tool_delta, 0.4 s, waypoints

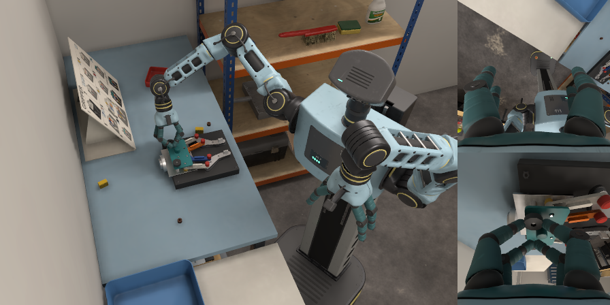R -181 1278 1131, 15 91 -39, 93 0 36, 23, tips 19 -20 130, 19 19 131, -19 7 127, -19 -6 127. L 259 843 555, 0 100 0, -74 0 67, 112, tips 19 66 131, 19 -66 131, -19 -66 131, -19 66 131. Base. Camera 1375, 2 76 65, 100 -2 0

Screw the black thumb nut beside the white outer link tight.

R503492498531499566505t500497500i500503500m500503500r500497500 L500500500 B500500500
